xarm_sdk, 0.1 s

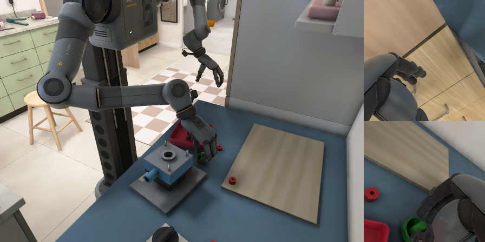R 521 -272 40, -1 0 -100, 97 -25 -1, 23, tips 17 27 124, 25 67 124, 6 67 125, -14 67 121. L 345 235 46, 1 0 -100, -100 0 -1, 96, tips 17 13 122, 29 -106 123, 6 -107 125, -18 -107 121. Camera 727 -861 580, -36 75 -56, 90 44 1
right.set_servo_cartesian([520.8, -272.1, 40.0, -179.5, 0.2, 75.7])
right.set_gripper_position(203)
right.move_thumb(17.0, 27.3, 123.8)
right.move_index(25.3, 66.7, 124.4)
right.move_middle(5.6, 66.9, 124.9)
right.move_ring(-14.4, 67.0, 120.9)
left.set_servo_cartesian([344.6, 235.2, 46.5, -179.7, 0.0, -90.0])
left.set_gripper_position(850)
left.move_thumb(16.9, 12.6, 122.0)
left.move_index(29.1, -106.0, 123.5)
left.move_middle(5.6, -106.9, 124.6)
left.move_ring(-18.0, -107.0, 121.0)

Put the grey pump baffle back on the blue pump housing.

right.set_servo_cartesian([520.1, -271.4, 37.3, -179.5, 0.2, 75.7])
right.set_gripper_position(202)
right.move_thumb(16.9, 27.4, 123.8)
right.move_index(25.1, 66.8, 124.4)
right.move_middle(5.6, 67.1, 125.0)
right.move_ring(-14.8, 67.2, 120.8)
left.set_servo_cartesian([344.8, 235.2, 46.4, -179.7, -0.1, -90.0])
